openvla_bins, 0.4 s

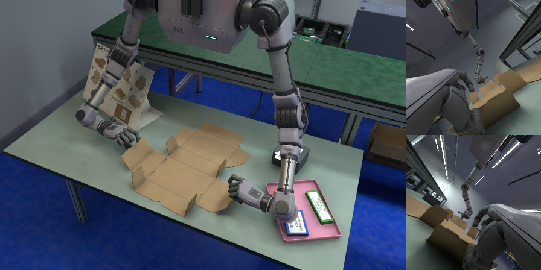R -290 47 1542, 63 77 15, 58 -33 -74, 22, tips 17 23 107, 24 76 109, 5 43 74, -11 40 66, -27 38 59. L 109 213 1358, -64 24 73, 55 80 22, 21, tips 17 -23 107, 24 -76 110, 5 -43 74, -11 -40 66, -27 -38 59. Base. Camera 1112, 1 -76 -65

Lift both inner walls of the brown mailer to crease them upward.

128 128 128 128 128 128 102 127 125 128 128 128 128 128 128 128 128 128 128 128 128 128 128 128 128 128 128 128 100 127 130 128 128 128 128 128 128 128 128 128 128 128 128 128 128 128 128
